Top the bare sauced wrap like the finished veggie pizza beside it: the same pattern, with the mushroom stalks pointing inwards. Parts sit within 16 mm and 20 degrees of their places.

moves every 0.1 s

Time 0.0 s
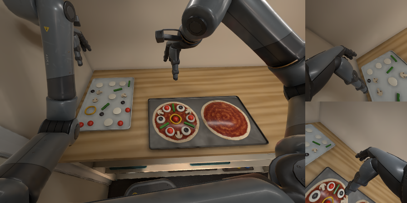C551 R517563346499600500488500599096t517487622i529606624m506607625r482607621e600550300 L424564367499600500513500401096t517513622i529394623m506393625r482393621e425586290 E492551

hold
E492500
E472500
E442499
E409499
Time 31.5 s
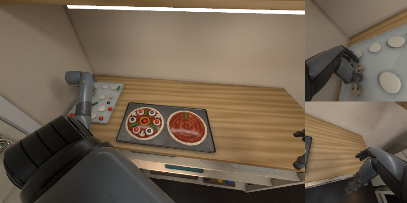C548 R611586281500600501571500570096t517487622i529606623m506607625r482607621e616550177 L390640403500600500533500406025t516482624i526426625m506456574r487460567e426609297 E538548

Lt501496499i500502500
L500503499t501494500i500504500
L500502499
Lt500496500i500505500
Lt500496500i500505500
Lt500496500i500505500
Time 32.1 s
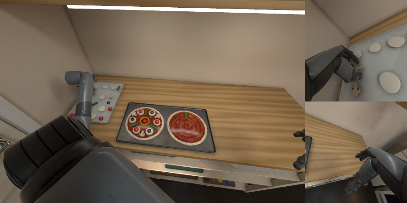C548 R611586281500600501571500570096t517487622i529606623m506607625r482607621e616550177 L391640403500600500533500406016t517475624i526430625m506456574r487460567e427609296 E538548

Lt500496500i500505500
Lt500500499i500501500
Lt500496499i499505499m500500499r500500499
Lt500495499i499506498m500500497r500500497
Lt500494499
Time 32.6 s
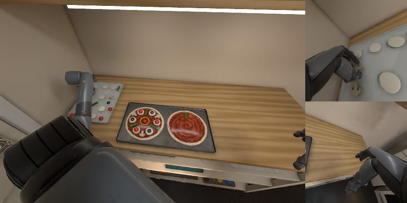C548 R611586281500600501571500570096t517487622i529606623m506607625r482607621e616550177 L391640403500600501533500406013t516474623i525432625m506456573r487460565e427609296 E538548

Lm500500497r500500497
Lt501495499m500500497r500500497
L500501500m500500497r500500497
L500499500m500500497r500500497
L500495500
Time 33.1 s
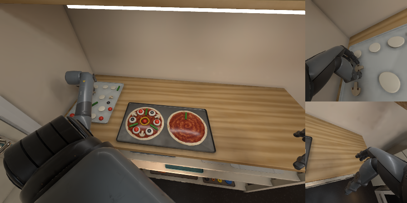C548 R611586281500600501571500570096t517487622i529606623m506607625r482607621e616550177 L391640402500600500533500406013t516473623i525433624m506456568r487460560e427609296 E538548

L500491500m500499498r500499498
L501488500
L508486500500502500500
L517485500500504500500
L529487499500505500500
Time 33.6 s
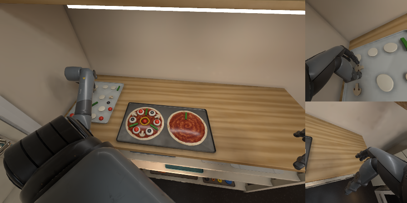C548 R611586281500600501571500570096t517487622i529606623m506607625r482607621e616550177 L396633402500600500530500404013t516473623i525433624m506455567r487459559e427609297 E538548

L539490498500505500500
L550493497500507500500
L558496495500508500500
L563498493500509500500
L564499491500509499500
